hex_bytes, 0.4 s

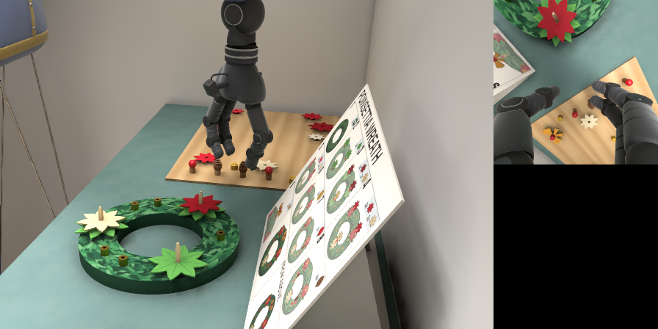R -5 384 947, -1 100 0, -68 -1 73, 56, tips 0 -40 176, 15 38 178, -15 39 178. Base. Camera 476, 1 40 92, 100 -3 0

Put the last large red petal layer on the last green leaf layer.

3719807F58067FD915A18800800800800800800800800800800800800
